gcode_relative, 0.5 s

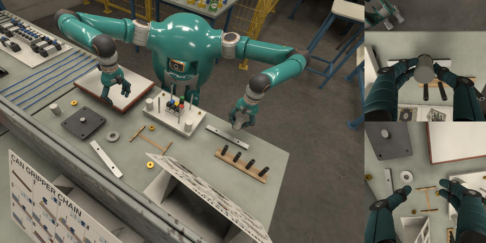R 465 -249 182, 0 0 -100, -84 54 0, 57, tips 0 -37 146, 12 36 147, -12 36 146. L 459 292 107, 0 1 -100, 50 87 1, 26, tips 0 22 144, 12 -21 146, -12 -22 146. Base. Camera 1008 22 765, -62 1 -79, -9 99 8

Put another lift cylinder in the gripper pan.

T1 G91 G1 X-5.6 Y-131.9 Z-27.9 A0.1 B0.0 C-15.4 S57.1
T2 G91 G1 X-60.7 Y-117.4 Z11.8 A0.0 B0.1 C-28.8 S11.3
